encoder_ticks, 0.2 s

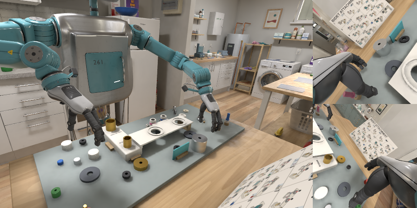R joints 80 70 -83 119 58 -56 42, 479 -282 167, 2 0 -100, 97 26 2, 96, tips 15 -12 123, 24 105 124, 6 106 125. L joints 61 38 -66 79 51 -52 22, 601 214 65, 1 0 -100, -95 33 -1, 72, tips 15 -3 124, 24 -90 126, 7 -90 125. Torso joints 373. Base. Camera 898 -439 436, -63 67 -39, 71 70 5
2953,2846,1104,3403,2703,1414,2528,96,15,-12,123,24,105,124,6,106,125,2747,2482,1300,2951,2632,1455,2299,72,15,-3,124,24,-90,126,7,-90,125,373,0,0,2048

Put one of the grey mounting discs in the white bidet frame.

2953,2847,1104,3403,2703,1414,2527,96,15,-12,123,23,106,124,6,106,125,2770,2491,1301,2946,2724,1457,2172,72,15,-3,124,24,-91,126,7,-91,125,373,0,0,2048
